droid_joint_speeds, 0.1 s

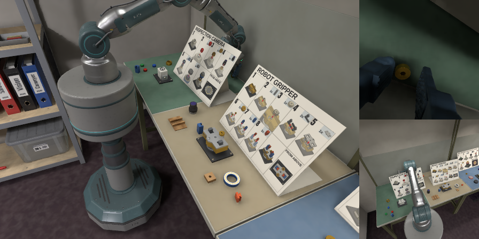R joints 8 60 70 23 45 -37, 746 -36 42, 15 26 -95, -24 95 22, 32. Torso joints 255. Base. Camera -60 -1055 706, 33 70 -63, 91 -42 0

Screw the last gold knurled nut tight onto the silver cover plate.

[-0.01, 0.14, -0.16, -0.01, 0.01, 0.02, 0.64, 0.000, 0.000, 0.000, 0.00]
